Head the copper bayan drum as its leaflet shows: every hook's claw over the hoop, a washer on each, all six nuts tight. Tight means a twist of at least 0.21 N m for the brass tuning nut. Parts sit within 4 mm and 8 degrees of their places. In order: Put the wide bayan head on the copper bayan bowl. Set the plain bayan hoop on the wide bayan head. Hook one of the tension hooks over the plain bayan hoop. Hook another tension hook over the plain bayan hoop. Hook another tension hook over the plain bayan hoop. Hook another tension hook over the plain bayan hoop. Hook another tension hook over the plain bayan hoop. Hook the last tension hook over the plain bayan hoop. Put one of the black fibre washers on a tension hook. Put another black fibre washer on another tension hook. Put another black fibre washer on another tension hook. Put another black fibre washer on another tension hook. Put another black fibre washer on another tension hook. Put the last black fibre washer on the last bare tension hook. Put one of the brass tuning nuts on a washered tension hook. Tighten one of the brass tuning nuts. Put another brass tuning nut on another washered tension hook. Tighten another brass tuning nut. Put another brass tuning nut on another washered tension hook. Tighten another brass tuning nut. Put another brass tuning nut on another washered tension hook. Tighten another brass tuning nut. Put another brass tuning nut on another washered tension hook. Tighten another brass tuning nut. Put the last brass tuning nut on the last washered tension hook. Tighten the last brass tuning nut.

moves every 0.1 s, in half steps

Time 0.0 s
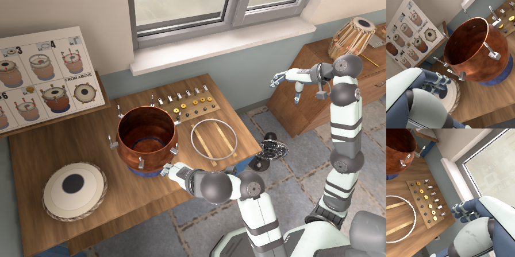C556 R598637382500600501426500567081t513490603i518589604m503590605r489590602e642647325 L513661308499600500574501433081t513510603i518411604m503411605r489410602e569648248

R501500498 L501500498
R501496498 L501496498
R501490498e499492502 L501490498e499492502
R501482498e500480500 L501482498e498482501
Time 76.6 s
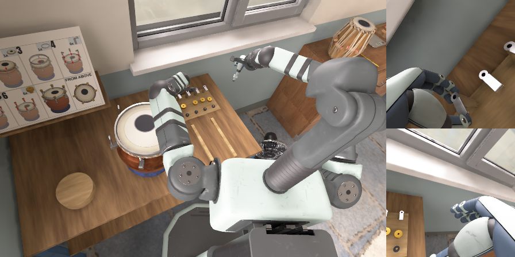C556 R571673441477597505522500597081t513490603i517589604m503590605r489590602e619605363 L500730450500600500546500411030t513484605i520440606m505445604r492466549e494643373

L502440491500506500500t501489498i499508498
L503442487500512500500t501488498i499509498m500502500r500499499
L501442479500520500500t501487498m500503500r500499499
L502440468500530500500
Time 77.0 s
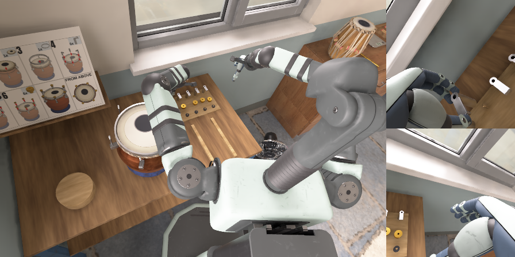C556 R571673441477597505522500597081t513490603i517589604m503590605r489590602e619605363 L501718447500600500538500407029t512484605i521440606m505445605r492464547e488633369

L504432460500540500500t502488498i498510498e439452458
L506424451499548498500m500502499
L507416447498554499500
L506412445498556501500
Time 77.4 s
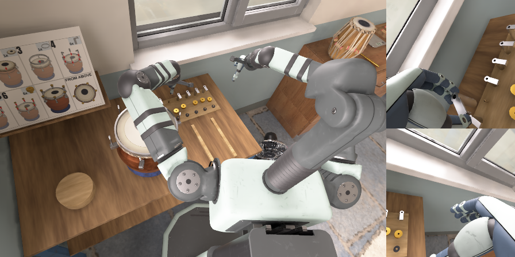C556 R571673441477597505522500597081t513490603i517589604m503590605r489590602e619605363 L501702437500600500504500400029t513484605i520440606m505445605r492464547e474621358

L508410444500558500500
L508410444499558498500
L506410445499558498500
L506412445498558499500e471482452
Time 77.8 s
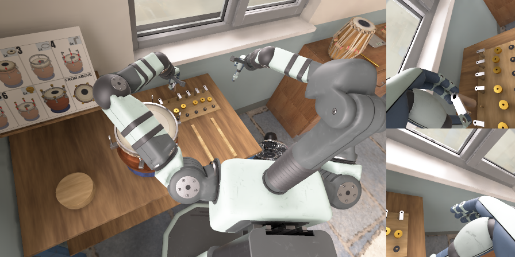C556 R571673441477597505522500597081t513490603i517589604m503590605r489590602e619605363 L503683426500600501461501408029t513484605i520440606m505445605r492464547e463613343

L508416442498558501500
L507422440498556501500
L508432434498556499500
L508442426498558499500
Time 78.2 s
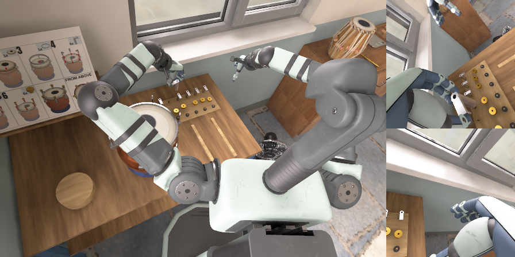C556 R571673441477597505522500597081t513490603i517589604m503590605r489590602e619605363 L504667413500600500426500432029t513484605i520440606m505445605r492464547e459610333

L508456419500558500500
L509468415498556501500
L509480407498556499500
L510488402498558499500e487504472
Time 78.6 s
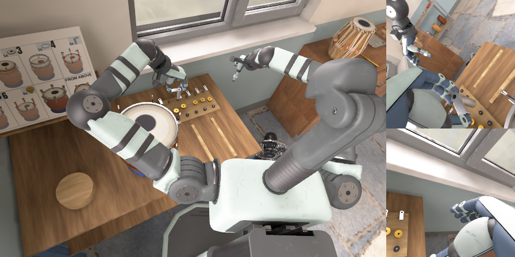C556 R571673441477597505522500597081t513490603i517589604m503590605r489590602e619605363 L506660394500600501405500470029t513484605i520440606m505445605r492464547e456608324

L511496398498558501500e484516479
L511500398498558501500e482524486
L511502400498554501500e481528492
L510502404498552501500e485526498
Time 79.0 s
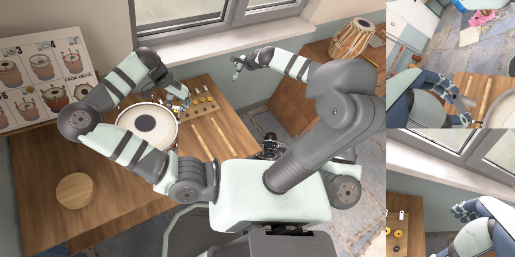C556 R571673441477597505522500597081t513490603i517589604m503590605r489590602e619605363 L508660373500600501401500512029t513484605i520440606m505445605r492464547e451614320

L509502415496546501500m500501500e491516496
L508500426496540501500
L507502438498534501500
L507508449498528501500
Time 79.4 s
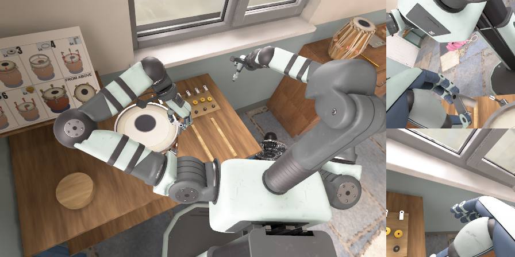C556 R571673441477597505522500597081t513490603i517589604m503590605r489590602e619606363 L509661357500600501409500542029t513484605i520440606m505445605r492464547e450616317

L505514464498518501500
L503518479498510501500
L503512489
hold
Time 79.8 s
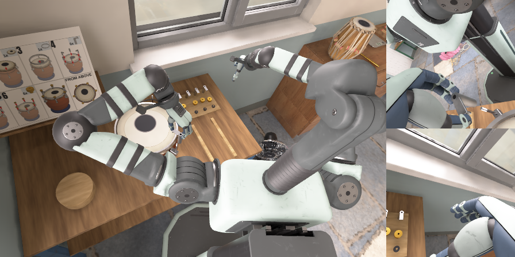C556 R571673441477597505523500597081t513490603i517589604m503590605r489590602e619606363 L509665352500600500414500550029t513484605i520440606m505445605r492464547e449618317

hold
hold
hold
L502500499
hold
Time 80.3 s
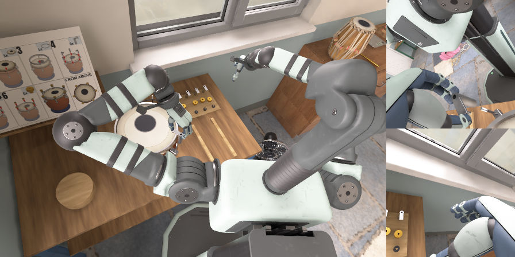C556 R571673441477597505523500597081t513490603i517589604m503590605r489590602e619606363 L510665352500600500413500550029t513484605i520440606m505445605r492464547e449618317

hold
hold
L499500498
L496502499
L494502500
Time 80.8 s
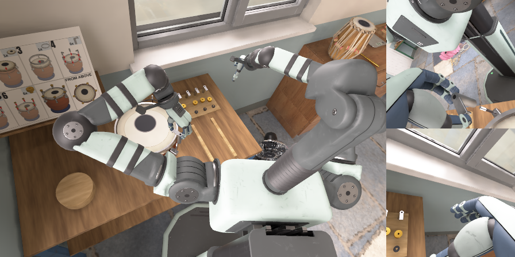C556 R571673441477597505523500597081t513490603i517589604m503590605r489590602e619606363 L509665352500600500413500550029t513484605i520440606m505445605r492464547e449618317

L492502500
L492502500
L494504500
L495506497
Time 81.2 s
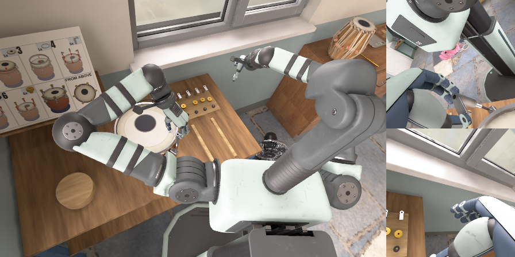C556 R571673441477597505522500597081t513490603i517589604m503590605r489590602e619606363 L507666353500600500413500550029t513484605i520440606m505445605r492464547e449618317

L499506498
L504504499
L506504498
L505504497
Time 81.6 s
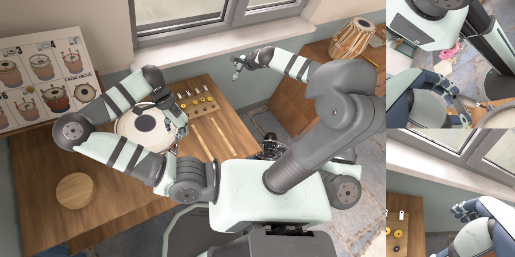C556 R571673441477597505522500597081t513490603i517589604m503590605r489590602e619606363 L507668353500600500413500550029t513484605i520440606m505445605r492464547e448619317

L505504497
L505502497
L506500498
L504502499
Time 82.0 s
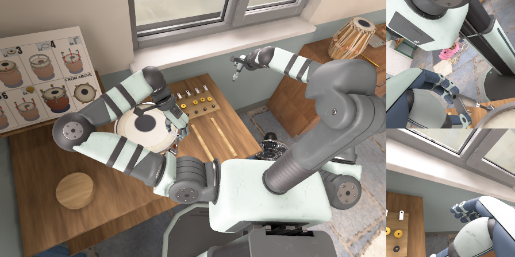C556 R571673441477597505523500597081t513490603i517589604m503590605r489590602e619606363 L507668353500600500413500550029t513484605i520440606m505445605r492464547e448619317

L503504497
L501506498
L501504498
hold
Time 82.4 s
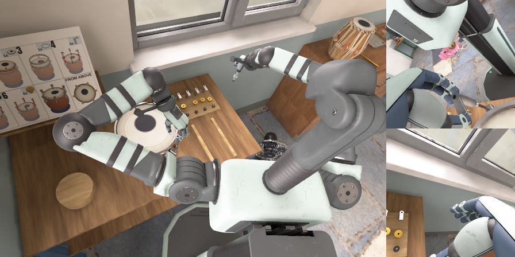C556 R571673441477597505523500597081t513490603i517589604m503590605r489590602e619606363 L507670353500600500413500550029t513484605i520440606m505445605r492464547e448620317

hold
L501510498
L501524498
L501536498502498501500
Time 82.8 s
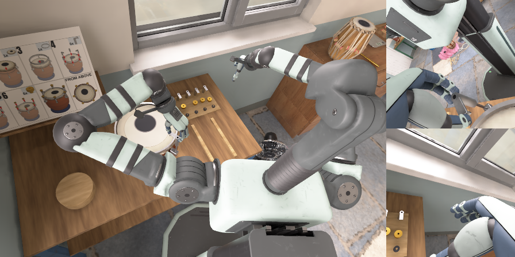C556 R571673441477597505523500597081t513490603i517589604m503590605r489590602e619606363 L507672353500600500413500550029t513484605i520439606m505445605r492464547e448621318

L503544497502496501500
L501544498
L501538498
L501530498
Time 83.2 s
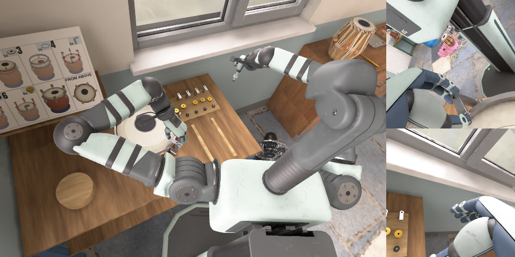C556 R571673441477597505523500597081t513490603i517589604m503590605r489590602e619606363 L507682353499600500413499548029t513484605i520439606m505445605r492464547e447625318

L501520498
L501510498
hold
hold
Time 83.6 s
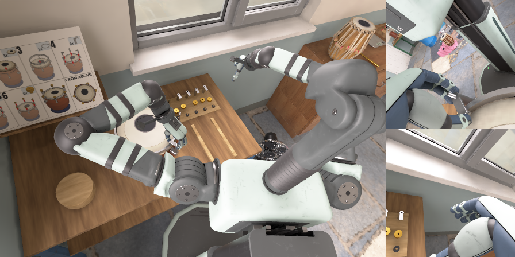C556 R571673441477597505522500597081t513490603i517589604m503590605r489590602e619606363 L507685353499600500413499548029t513484605i520439606m505445605r492464547e446626318

hold
Lt501494499i499506499m500501500
Lt500501500i500501500m500501500
Li500499500m500499500
hold
Lt500501500i500499500m500498500
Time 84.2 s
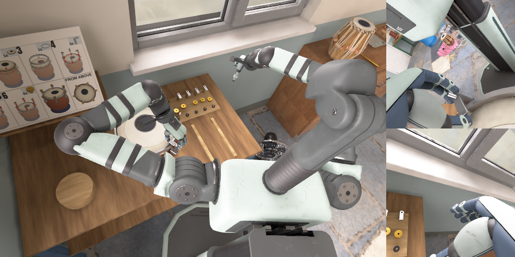C556 R571673441477597505523500597081t513490603i517589604m503590605r489590602e619606363 L507685353499600501413499548032t513485605i521437606m505444605r492464547e446626318

Li500499500m500498500
Lt500505500i500495500m500494500
Lt500505500i499494499m500490500r500501504
Lt500503500i499496499
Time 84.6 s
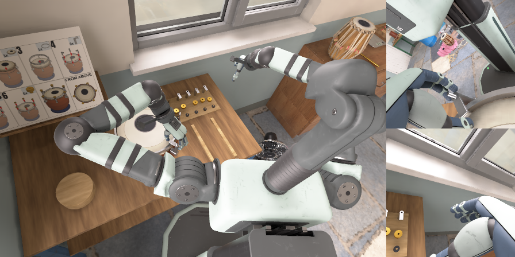C556 R571673441477597505523500597081t513490603i517589604m503590605r489590602e619606363 L507685353499600501413499548042t513489605i520433606m505436605r492465549e446626318

Lr500501504
Lt500499500i500501500r500501505
hold
L503486497r500501504
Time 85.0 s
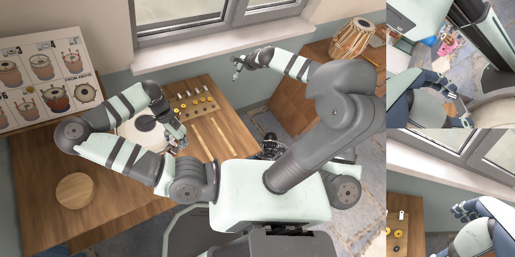C556 R571673441477597505523500597081t513490603i517589604m503590605r489590602e619606363 L507685353499600500413499548043t513489605i520433605m505433605r492466554e446626318

L502466499
L502448508500494500500t500502500i500498500m501498500
L504438522500486500500
L506448546498472501500
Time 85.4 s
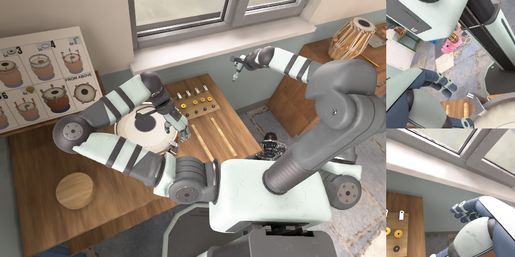C556 R571673441477597505523500597081t513490603i517589604m503590605r489590602e619606363 L508673358499600500408499538046t513490605i520431605m506431605r492466556e448621318

L507472575500456500500m500499500
L508490593500444500500
L508494601500440500500
L508494601500440500500
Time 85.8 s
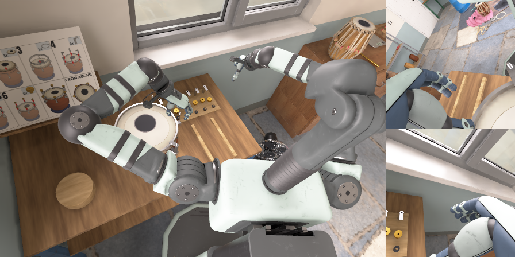C556 R571673441477597505523500597081t513490603i517589604m503590605r489590602e619606363 L509671377500600499400500502047t513491605i520431605m505431605r492466556e450619322

L508494601502440499500e514498538
L507496599502440501500
L507500599502440501500
L509506597502440501500
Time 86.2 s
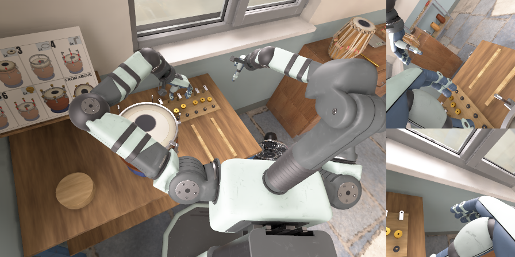C556 R571673441477597505523500597081t513490603i517589604m503590605r489590602e619605363 L510670399500600499409500458047t513491605i520431605m505431605r492466556e454617330

L507516591502438499500
L506528585502438499500
L507538581502440501500
L507550577502440501500
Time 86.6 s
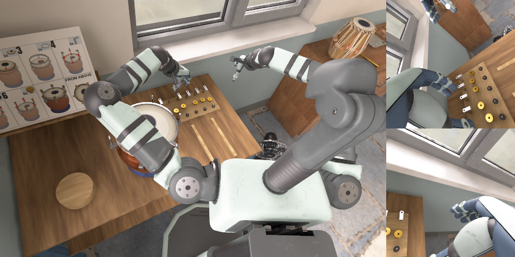C556 R571673441477597505523500597081t513490603i517589604m503590605r489590602e619605363 L511677418501600499436500423047t513491605i520431605m505431605r492466556e460616340

L506562571502438501500
L504572565502440501500
L506578563501440502500e548532566
L505582561501440502500
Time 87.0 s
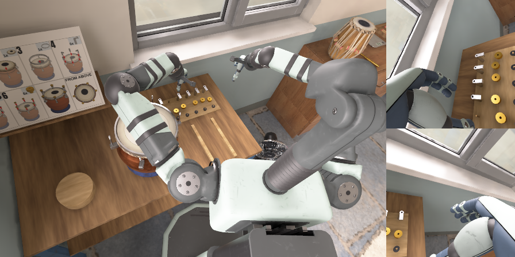C556 R571673441477597505523500597081t513490603i517589604m503590605r489590602e619605363 L512693433501600499477499403047t513491605i520431605m505431605r492466556e468620353

L505582561502440501500
L505580561502440501500
L505578559501442502500
L504572555501446502500
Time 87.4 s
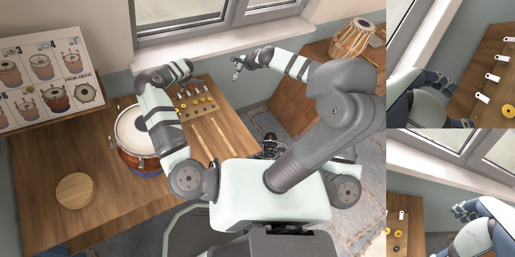C556 R571673441477597505523500597081t513490603i517589604m503590605r489590602e619605363 L513710447501600499520499402047t513491605i520431605m505431605r492466556e484629367

L504566548503450503500
L503562536503462503500
L504564522501474502500
L501556510500484500500
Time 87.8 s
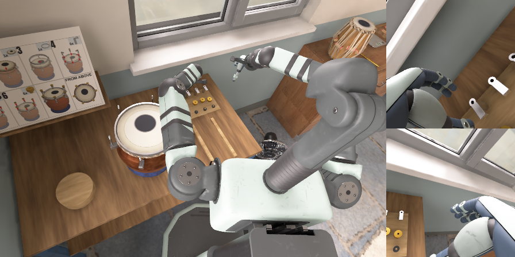C556 R571673441477597505523500597081t513490603i517589604m503590605r489590602e619605363 L513724455501600500544499410047t513491605i520431605m505431605r492466556e502642374

L501544502
L499528498
hold
L501500496
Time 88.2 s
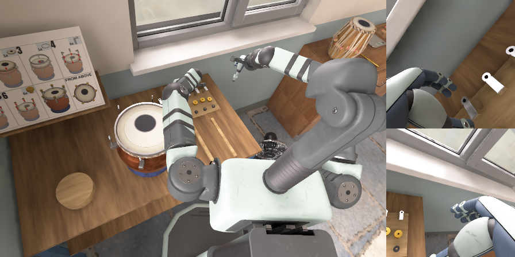C556 R571673441477597505522500597081t513490603i517589604m503590605r489590602e619605363 L513729455501600500546500411047t513491605i520431605m505431605r492466556e505648375

hold
hold
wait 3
L498496494
hold
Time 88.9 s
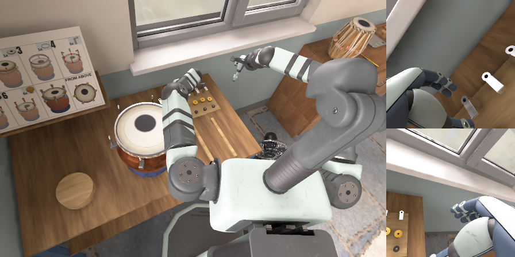C556 R571673441477597505523500597081t513490603i517589604m503590605r489590602e619605363 L513729455501600500546500411047t513491605i520431605m505431605r492466556e504647375

hold
L501498498
L501500498
L501510498501498502500
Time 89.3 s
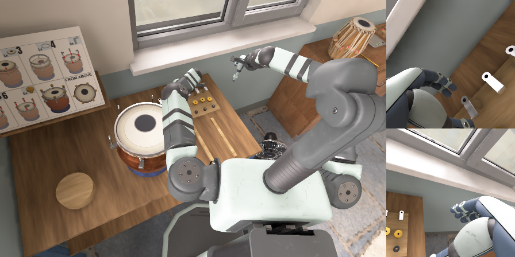C556 R571673441477597505523500597081t513490603i517589604m503590605r489590602e619605363 L513729455501600500546500411047t513491605i520431605m505431605r492466556e504648375

L500518500501496502500
L502524499
L500526500500498500500t500498500i500502500m500502500
L499522498t500495500i500505500m500505500
